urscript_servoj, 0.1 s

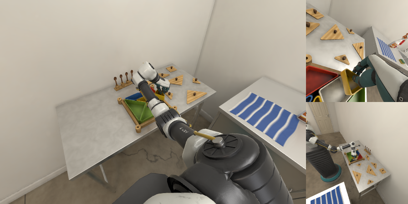R joints 40 20 60 -23 -106 92, 493 -507 974, 0 0 -100, -37 -93 0, 0, tips 15 39 124, 24 52 125, 6 53 125, -10 43 56, -22 42 51. Torso joints 427. Base. Head -40 46. Camera 55 -59 1530, 53 -44 -72, -64 -77 0
servoj([0.7055, 0.3431, 1.0542, -0.3991, -1.8575, 1.6099])
rq_move(255)
set_thumb([0.015, 0.039, 0.124])
set_index([0.024, 0.052, 0.125])
set_middle([0.006, 0.053, 0.125])
set_ring([-0.010, 0.043, 0.056])
set_little([-0.022, 0.042, 0.051])
set_torso([0.427])
set_base([0.000, 0.000, 0.0000])
set_head([-0.6983, 0.8029])

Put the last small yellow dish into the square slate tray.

servoj([0.7073, 0.3389, 1.0542, -0.4047, -1.8598, 1.6101])
rq_move(254)
set_thumb([0.017, 0.056, 0.117])
set_index([0.022, 0.044, 0.122])
set_middle([0.006, 0.045, 0.121])
set_ring([-0.010, 0.043, 0.055])
set_little([-0.021, 0.042, 0.051])
set_base([-0.004, -0.021, -0.0212])
